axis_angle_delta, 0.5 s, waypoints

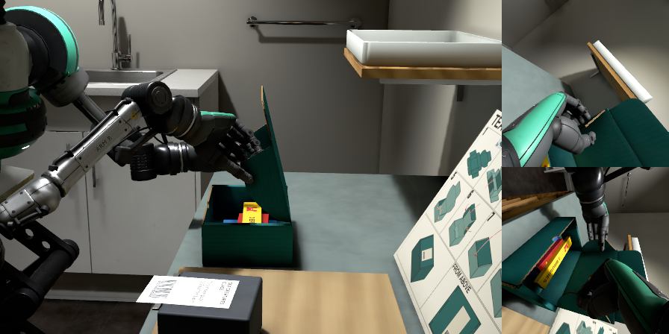R 530 -100 951, 75 -7 -66, 10 100 0, 0, tips 14 32 124, 19 45 124, 5 44 124, -12 63 121, -28 48 109. L 540 67 963, 92 -38 9, -38 -93 2, 23, tips 16 -27 124, 20 -65 125, 4 -65 125, -13 -65 121, -25 -53 107. Base. Camera 583 -1133 1245, -4 96 -26, 100 5 1

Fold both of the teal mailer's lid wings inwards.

right position: -1.4 -0.2 -1.7; rotation: 0.03 -1.00 0.04 6.3; thumb: 0.1 2.0 -0.7; index: 0.1 -0.9 -0.4; middle: 0.0 -0.1 0.0; ring: 0.0 0.0 0.0
left position: -0.7 0.3 -1.5; rotation: -0.99 -0.04 -0.11 4.2; gripper: 2.2; thumb: 0.0 0.0 0.0; index: 0.0 0.0 0.1; middle: 0.0 0.1 0.0; ring: 0.0 0.0 0.0; little: 0.1 0.7 -0.2
base: 0.0 0.0 0.0
